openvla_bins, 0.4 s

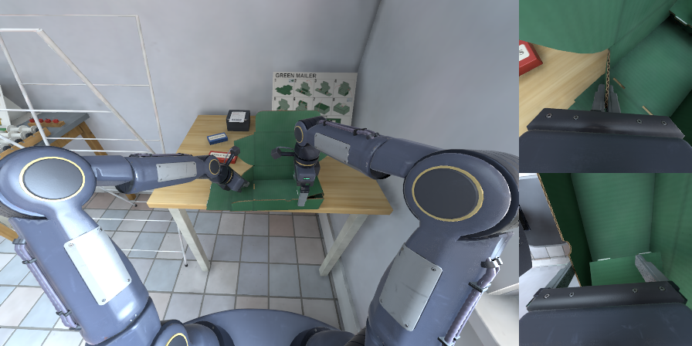R 134 52 640, 1 71 70, 4 -70 71, 110. L -56 39 730, 46 25 86, 69 51 -51, 3. Base. Camera 1346, 0 -73 -69

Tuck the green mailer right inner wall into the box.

127 131 131 125 128 128 255 128 128 128 128 128 128 9 128 128 128
